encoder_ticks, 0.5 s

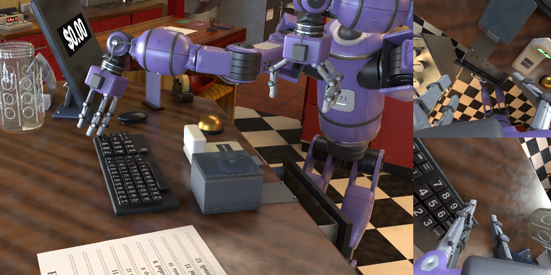R joints 119 21 103 81 104 77 98, 652 -560 191, 35 -21 -91, 3 -97 23, 40. L joints 143 55 -90 88 -60 94 -118, 563 20 357, 0 0 -100, 0 -100 0, 128. Torso joints 445. Camera 1717 386 759, -81 -43 -39, -49 87 5
3405,2286,3214,2973,3233,2923,3159,40,3675,2672,1025,3046,1368,3120,710,128,445

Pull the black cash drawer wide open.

3431,2298,3189,2959,3205,2947,3172,40,3675,2671,1024,3045,1368,3120,710,128,445
